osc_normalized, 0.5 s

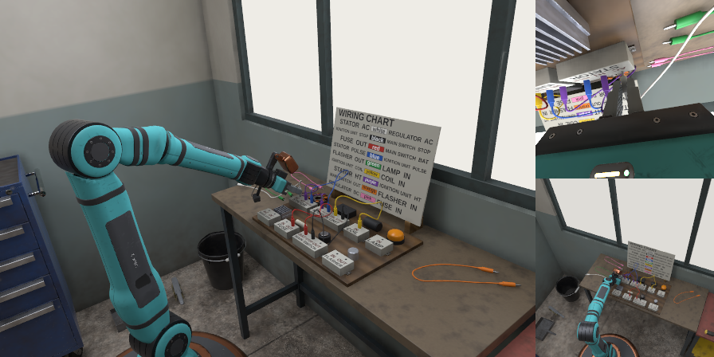R 629 -232 67, 63 -54 -56, 65 76 0, 10. Base. Camera -547 -692 658, 83 40 -39, 40 -91 -10

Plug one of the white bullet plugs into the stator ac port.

[0.000, 0.000, -0.041, 0.000, 0.000, 0.000, 0.99, 0.000, 0.000, 0.000]
